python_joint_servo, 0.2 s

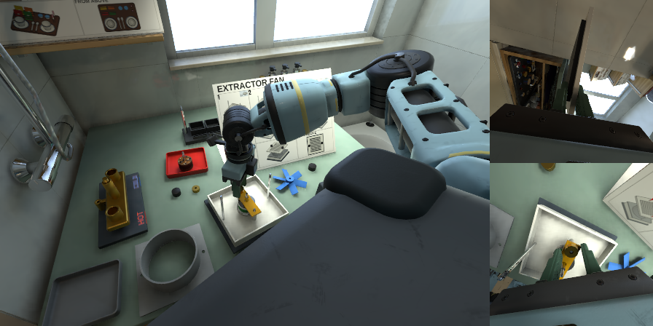R joints 107 56 -115 109 -92 70 -158, 424 -300 69, 0 0 -100, 51 -86 0, 36. L joints 45 86 -124 109 -115 -79 -110, 211 388 23, 87 -50 0, 0 1 100, 16. Torso joints 506. Base. Head -39 43. Camera 93 -52 556, 57 -46 -69, -63 -78 0
right.servo_j([1.870, 0.972, -2.007, 1.895, -1.613, 1.229, -2.758])
right.gripper.move(0.036)
left.servo_j([0.789, 1.496, -2.165, 1.907, -2.010, -1.379, -1.915])
left.gripper.move(0.016)
torso.move(0.506)
base.move(0.000, 0.000, 0.000)
head.move(-0.678, 0.757)

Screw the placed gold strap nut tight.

right.servo_j([1.869, 0.972, -2.007, 1.895, -1.613, 1.229, -2.752])
right.gripper.move(0.000)
left.servo_j([0.788, 1.494, -2.165, 1.905, -2.011, -1.385, -1.915])
left.gripper.move(0.000)
